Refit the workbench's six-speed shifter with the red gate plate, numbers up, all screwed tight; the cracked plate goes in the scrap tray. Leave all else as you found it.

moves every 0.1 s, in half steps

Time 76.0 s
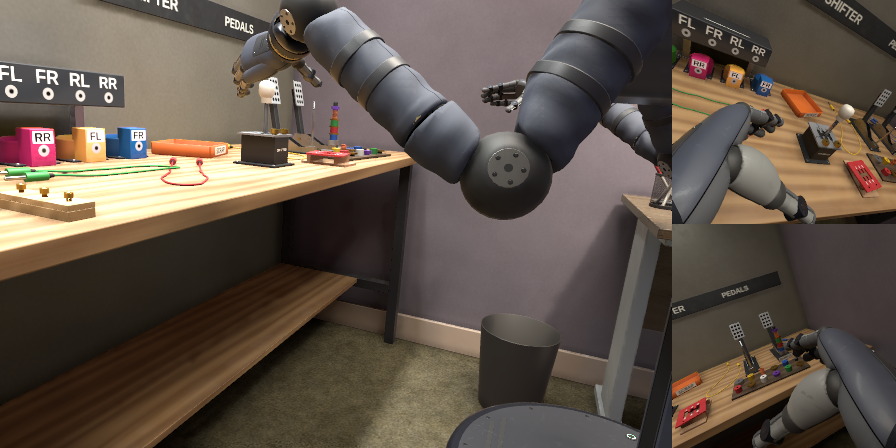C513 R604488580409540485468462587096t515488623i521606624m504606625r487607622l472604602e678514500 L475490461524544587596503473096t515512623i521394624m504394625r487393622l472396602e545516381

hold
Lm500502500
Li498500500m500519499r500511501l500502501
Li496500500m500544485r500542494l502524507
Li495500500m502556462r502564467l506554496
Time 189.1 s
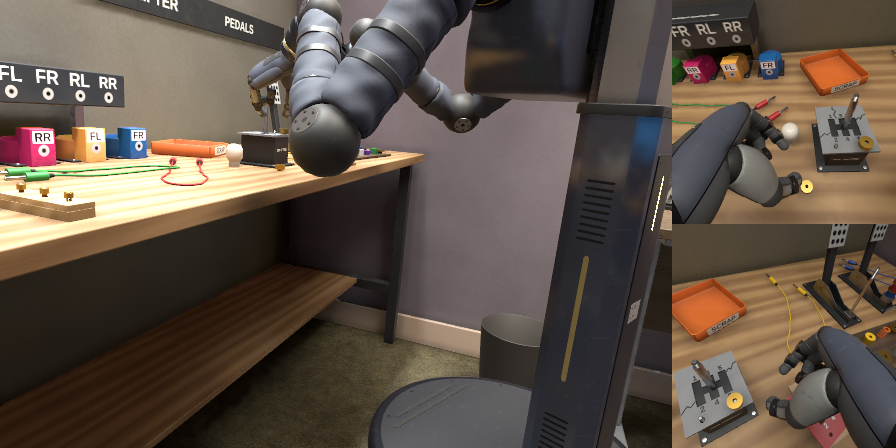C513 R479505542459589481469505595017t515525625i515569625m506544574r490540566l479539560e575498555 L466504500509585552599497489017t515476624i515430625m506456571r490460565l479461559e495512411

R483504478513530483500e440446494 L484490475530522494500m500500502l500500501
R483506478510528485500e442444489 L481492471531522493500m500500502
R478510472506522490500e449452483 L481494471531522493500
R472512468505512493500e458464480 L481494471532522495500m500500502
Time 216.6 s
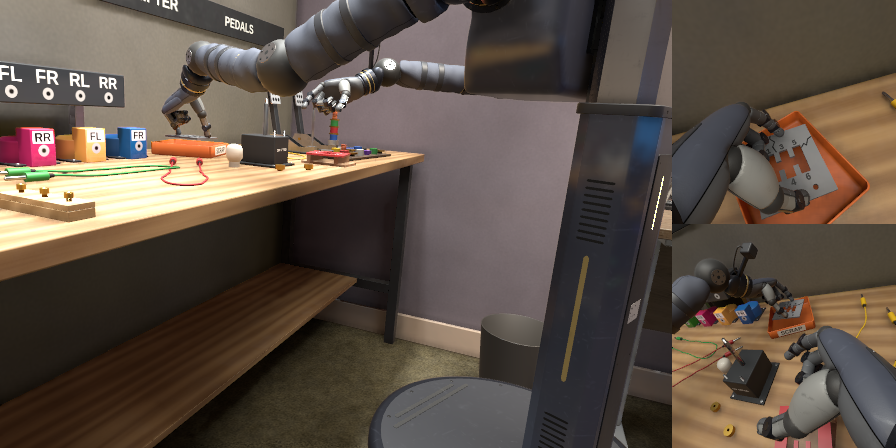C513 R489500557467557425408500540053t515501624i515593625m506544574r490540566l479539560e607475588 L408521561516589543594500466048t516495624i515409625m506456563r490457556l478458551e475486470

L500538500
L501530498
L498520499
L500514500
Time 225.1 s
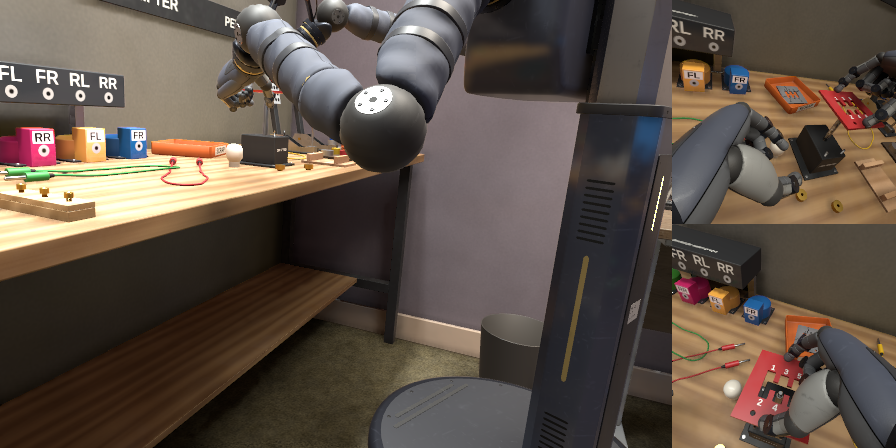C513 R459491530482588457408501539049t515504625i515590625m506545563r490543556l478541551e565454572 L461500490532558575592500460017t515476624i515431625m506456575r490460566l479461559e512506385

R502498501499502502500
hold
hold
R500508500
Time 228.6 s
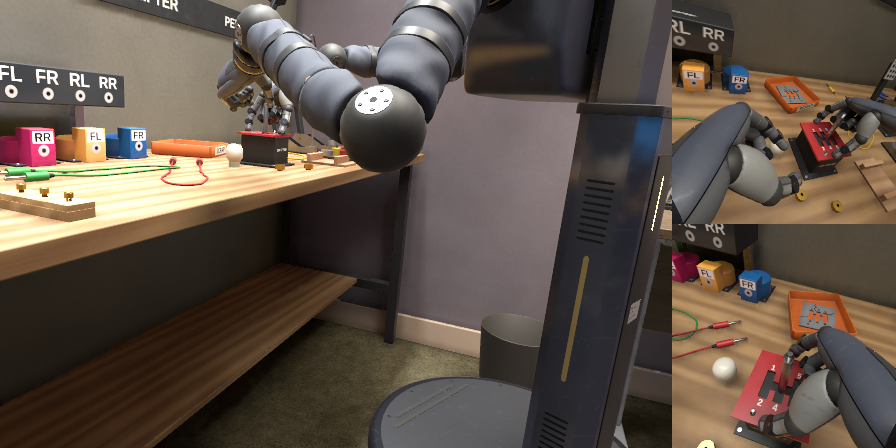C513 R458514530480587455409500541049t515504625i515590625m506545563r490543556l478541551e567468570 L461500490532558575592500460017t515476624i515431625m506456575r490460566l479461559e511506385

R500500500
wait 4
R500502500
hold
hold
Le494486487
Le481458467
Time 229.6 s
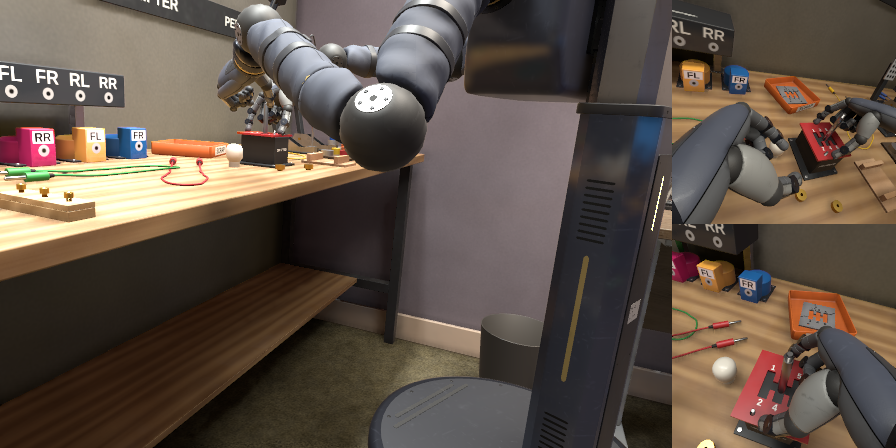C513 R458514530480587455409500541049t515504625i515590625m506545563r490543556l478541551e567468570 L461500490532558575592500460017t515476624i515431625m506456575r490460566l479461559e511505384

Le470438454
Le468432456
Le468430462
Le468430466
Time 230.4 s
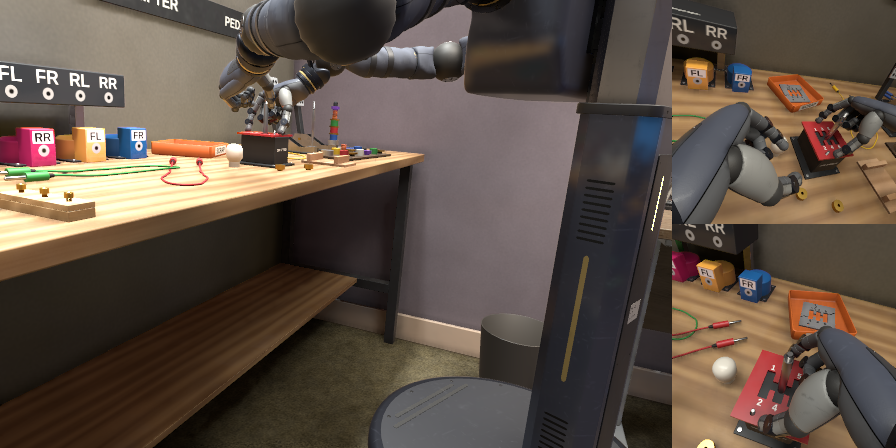C513 R459514530480587455409500541049t515503625i515590626m506545563r490543556l478541551e567467570 L461501491529560574593498464017t515476624i515431625m506456575r490460566l479461559e499480371

Rt500492500i500508500m500499507r500498508l501498507 L513502518483470500500e489544534
Rt500490499i500510499m500500506r500499505 L513502518481470499500
Rt499490498i500510498m500501506 L511504517482470497500
R501498503t499493498i500504499m500500504r500500502l500500502 L511506517482470497500
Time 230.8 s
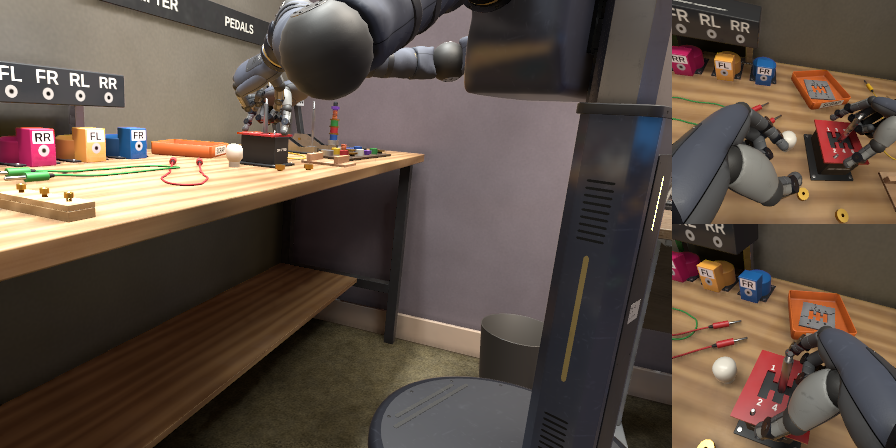C513 R459515530480587456409500541061t516495624i515599625m506544572r490541563l479539558e567468570 L463502495514570571599493487017t515476624i515431625m506456575r490460566l479461559e494489380

R505486510t499498499i500501500l500500502 L511504515481470499500
R510472523t500501501i500499501r500500502 L511504515481470499500
R521466545t500502501r500500502 L513504518482470497500e462538593
R533466560 L513506518480470497500e464532600
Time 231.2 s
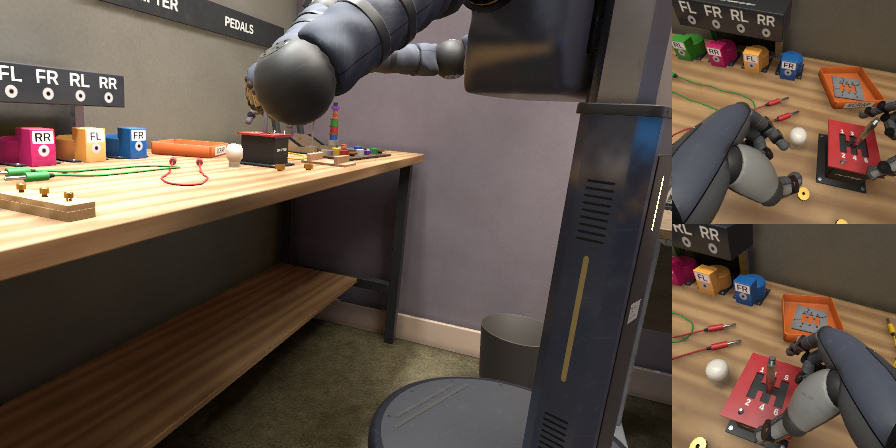C513 R461510536480587456409499541063t515493624i515600625m506543574r490541565l479539559e570465573 L465503498499578562599492511017t515476624i515431625m506456575r490460566l479461559e485496397

R545472560490498505500i500499500 L513506518479470498500e472532605
R552476550482498508500t500501500 L514504518481474499500e475522600
R546486537482500508500 L516502519485482499500e454474570
R534490522484500507500 L507504509490486498500e433424534
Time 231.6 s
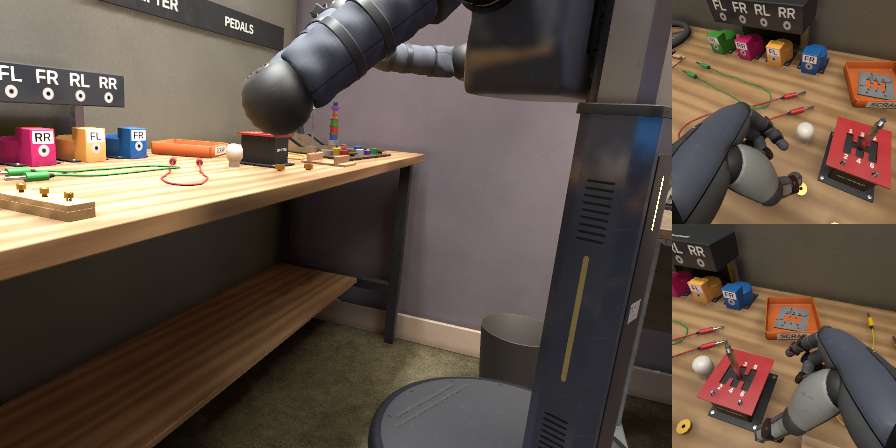C513 R471504547476581447409499541061t515495625i515599626m506543574r490541566l479539559e583466582 L468504502490586550595493531017t515476624i515431625m506456575r490460566l479461559e477498417

R529494513484498507500 L503504508493488497500e425400527
R529494513484498507500 L503506503491488496500e430388531
R533494519484500507500 L504506501488486498500e442384540
R538492523483500506500 L503506503488482498500e454390549
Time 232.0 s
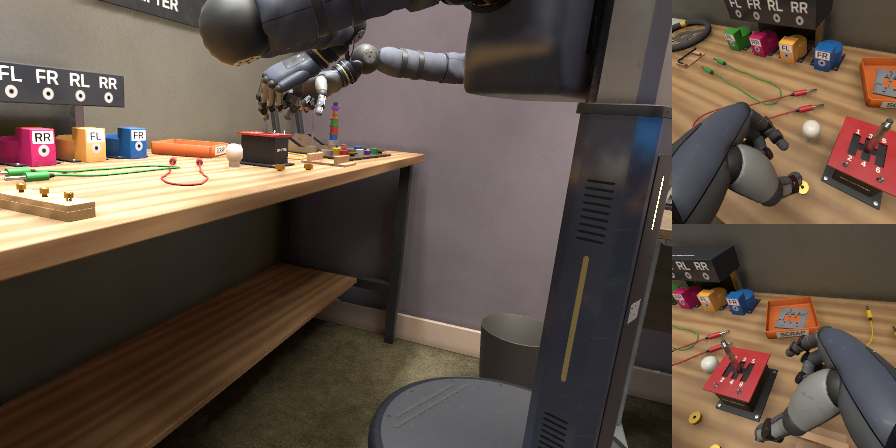C513 R476503550473575439408499540061t515495625i515599626m506543574r490541566l479539559e592469585 L468506503486589544591494540017t515476624i515431625m506456575r490460566l479461559e462474423

R544494525480500507500 L504504506488482498500e468402561
R543492523479500509500 L503506508487482499500e480422563
R543492523479498509500 L505514510485478499500e490436571
R537492521482498508500 L508526514485478499500e496456571
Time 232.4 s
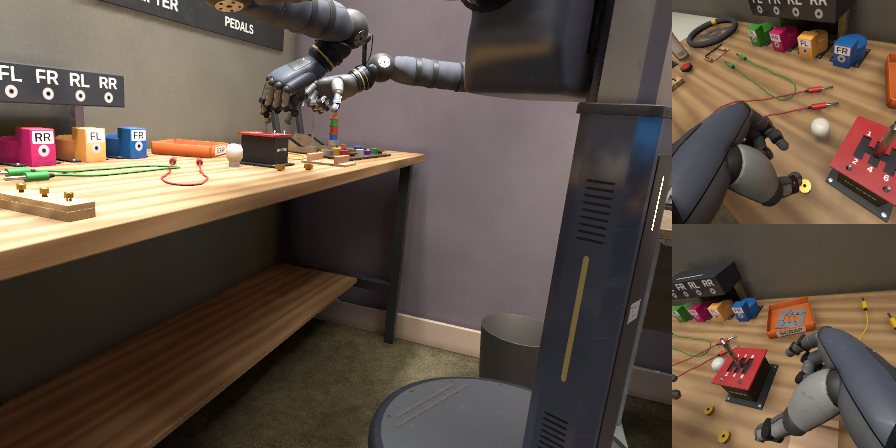C513 R486500555468561428408500540061t515495625i515599626m506543574r490541566l479539559e604474587 L469508504480593532583498555017t515476624i515431625m506456575r490460566l479461559e456456438

R523496513 L508550514e504494551
R507500503497500501500 L505568508e506524524
L502566501
L500548500
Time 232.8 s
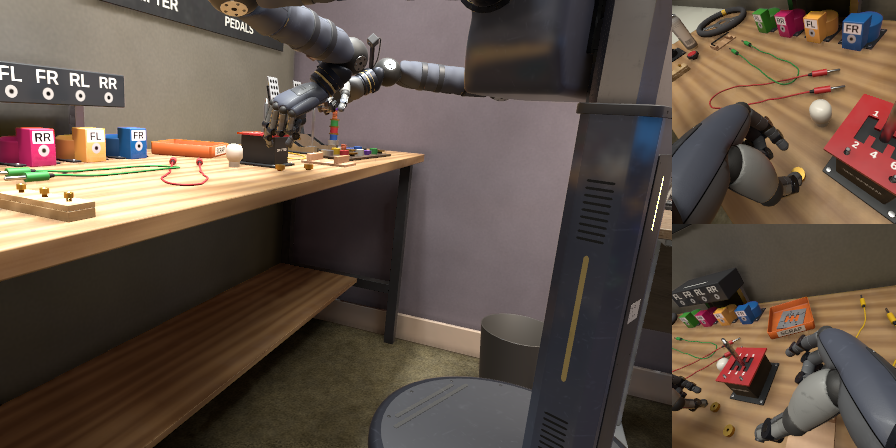C513 R489500557467558425408500540061t515495625i515599626m506543574r490541566l479539559e608476587 L470521505479594527580501560017t515476624i515431625m506456575r490460566l479461559e457459445

L502524501
hold
hold
hold
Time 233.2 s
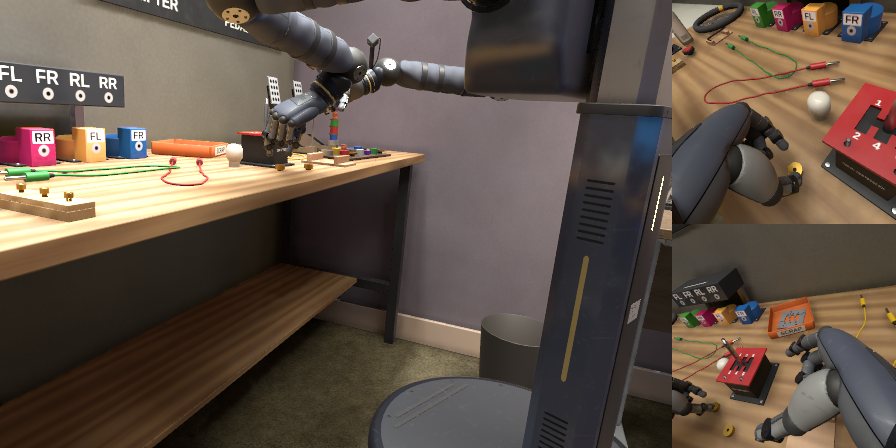C513 R489500557467557425408500540061t515495625i515599626m506543574r490541566l479539559e608476587 L470524506479594527580500560017t515476624i515431625m506456575r490460566l479461559e458461445

hold
L503514503
L504530506
L503532503e506526502
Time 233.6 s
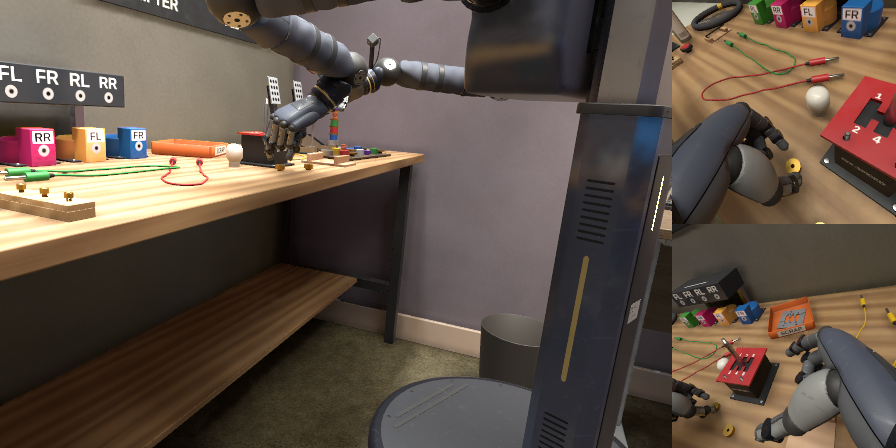C513 R489500557467558425408500540061t515495625i515599626m506543574r490541566l479539559e608476587 L471527506479594527580500560017t515476624i515431625m506456575r490460566l479461559e458462446

L500526500e505524498
L500516500
hold
hold
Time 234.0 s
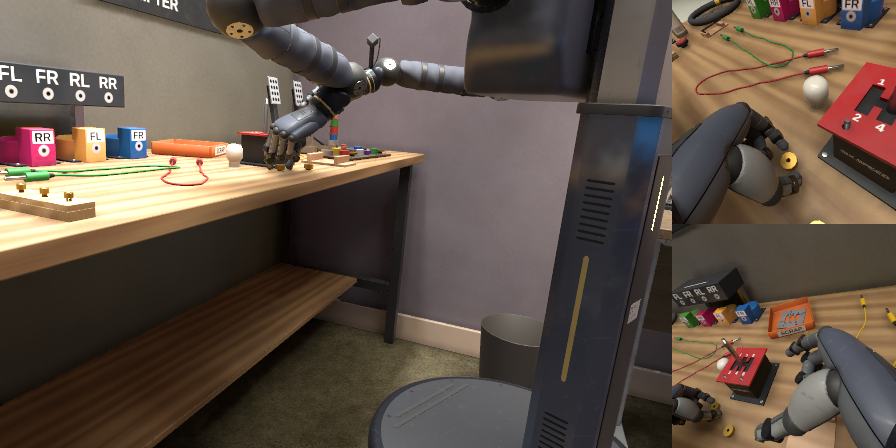C513 R489500557467558425408500540061t515495625i515599625m506543574r490541566l479539559e608476587 L471531506479594527580500559017t515476624i515431625m506456575r490460566l479461559e459466446

hold
Rt500508500i500492500 Lt500496500i500504500
Rt500512500i500488500
Ri500489500 Li500504500
Rt500510500i500490500 Lt500497500i500504500
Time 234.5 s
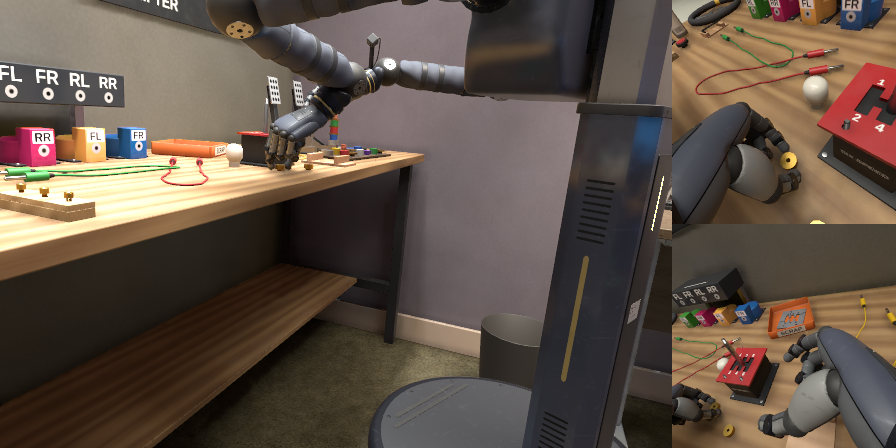C513 R489500557467558425408500540045t515505625i515588626m506543574r490541566l479539559e608476587 L471531506479594528580500559012t515472624i515434625m506457575r490460566l479461559e459466446

Rt500511500i500489500 Lt499497500i500504500
Rt500511500i500489500 Li500504500
Rt500510500i500489500 Lt500497500i501505500
Rt500509500i500494500 Lt501500500i500501500
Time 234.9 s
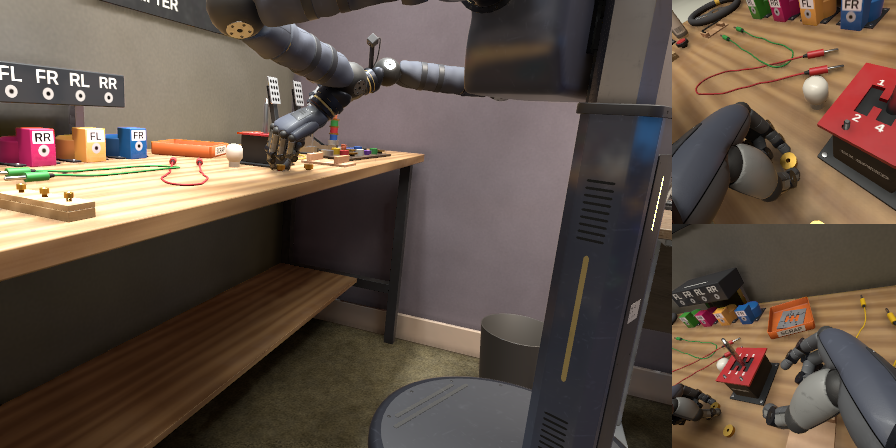C513 R489500557467558425408500540027t515517625i515575626m506543574r490541566l479539559e608476587 L471531506479594528580500559008t515470624i515437626m506457575r490460566l479461559e459466446

Rt500507500i500494500 Lt501494498i501506498m500500498r500500499l500500499
Rt500502499i500493499 Lt501488496i501511496m500500497r500500497l500500498
Rt500502500i500497500 Lt501485495i502514495l501500497
Rt500501500 Lm500500497r500500497
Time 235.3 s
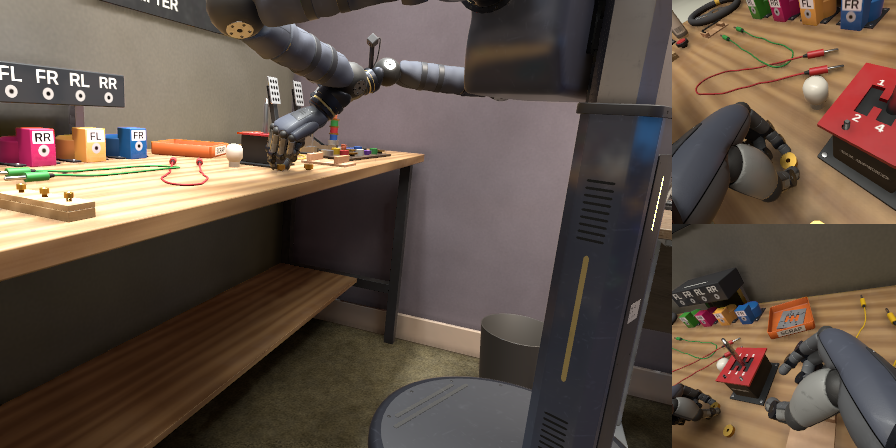C513 R489500557467558425408500540018t515523624i515569625m506543574r490541566l479539559e608476587 L471531506479594528580500559006t515469624i515439625m506456573r490460564l479461558e459466446

Lt502486496m500500497r500500497l501499497
Li502514495m500500497
Lm500500497r500500497l500500498
Lm500500497r500500497l500500498
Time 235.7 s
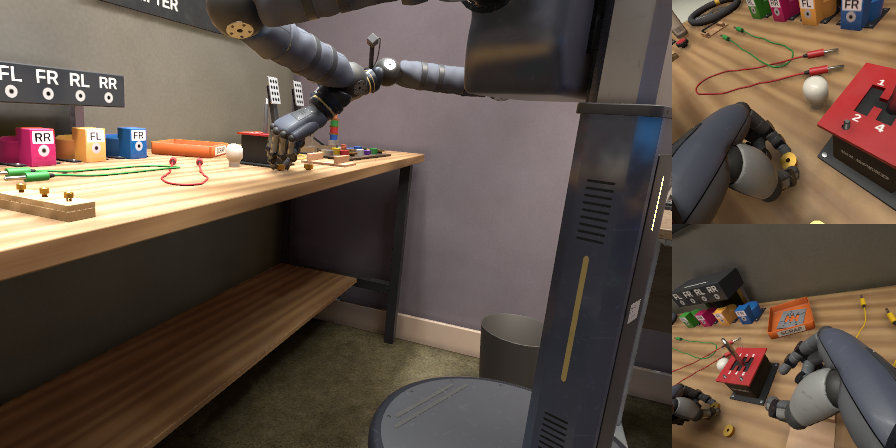C513 R489500557467558425408500540017t515524625i515569626m506543574r490541566l479539559e608476587 L471531506479594528580500560005t515468624i515439625m507456569r490460561l479460555e459466446

L502490501
L502472501m500500497r500499497l500499498
L500454500
L501438498
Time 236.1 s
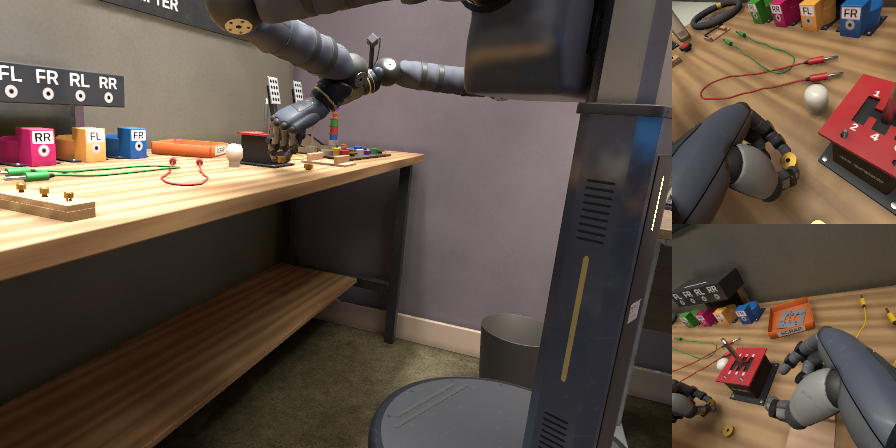C513 R489500557467558425408500540017t515524625i515569626m506543574r490541566l479539559e608476587 L471525507479594528580500559005t515468624i515439625m507456566r490460558l479460552e458464445

L498424506m500500497r500499499l500499499e494466500
L494418515e494448510
L490438532e496450522
L484472552m500499499r499499499l500499499e505474538
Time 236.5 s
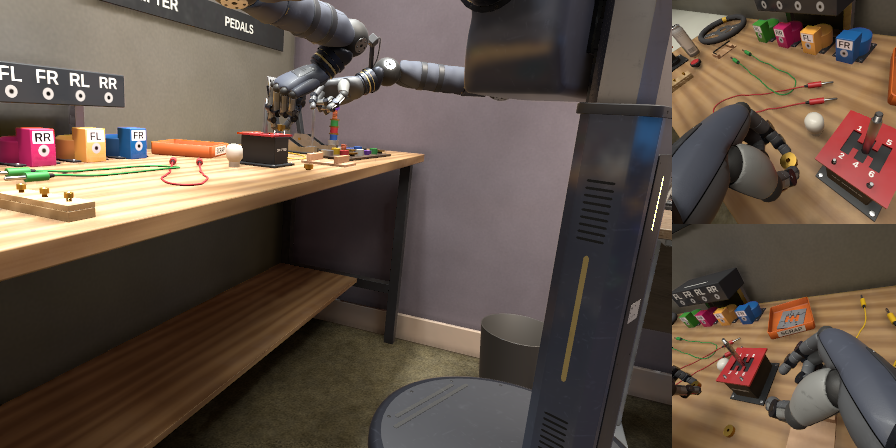C513 R489500557467558425408500540017t515524625i515569626m506543574r490541566l479539559e608476587 L469509510479594528580500559005t515468624i515439625m507456563r490459557l478459551e457454447

L480498559e508490541
L481506555e509502538
L488506538e507504526
L494502515500500500500
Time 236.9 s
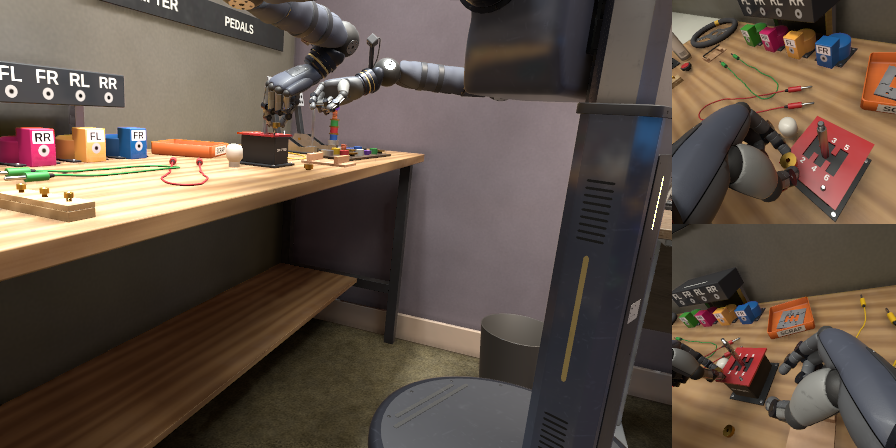C513 R489500557467558425408500540017t515524625i515569626m506543574r490541566l479539559e608476587 L466510521480594527580500560006t515468624i515439625m507455562r490458556l478458551e459453455

hold
hold
hold
L502502501
